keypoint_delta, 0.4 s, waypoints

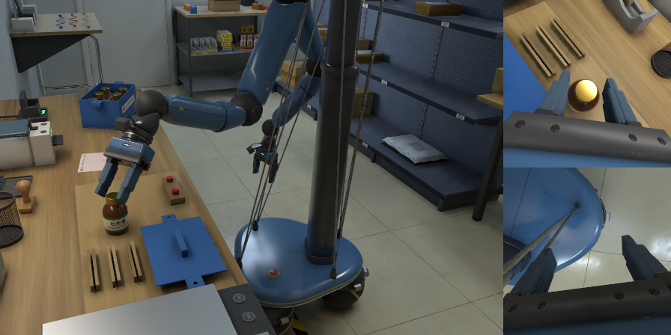R 74 938 1787, -10 99 -3, -65 -4 76, 94. L -294 508 870, -30 68 -67, -91 0 41, 48. Base. Camera 1465, 1 45 89, 100 -2 0

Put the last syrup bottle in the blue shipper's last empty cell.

R500500500498500500500500501 L500500500528500488473500513 B501501500
